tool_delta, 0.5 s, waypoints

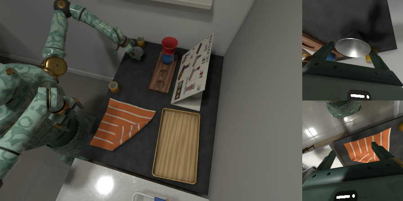R -377 720 256, 0 100 0, 38 0 92, 110. L -119 855 775, 46 87 18, -38 0 93, 110. Base. Camera 925, -2 90 43, 100 2 0

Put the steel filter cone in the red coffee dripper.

R500500500 L500500500500499500483
